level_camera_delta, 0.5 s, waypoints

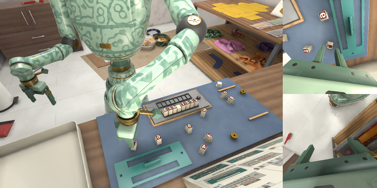R -535 583 594, 0 100 0, 98 0 -22, 110. L -58 515 315, 0 100 0, -19 0 -98, 32. Base. Camera 585, -4 69 73, 100 5 0

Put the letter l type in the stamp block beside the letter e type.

R500500500 L501534500500500500500 B500500500
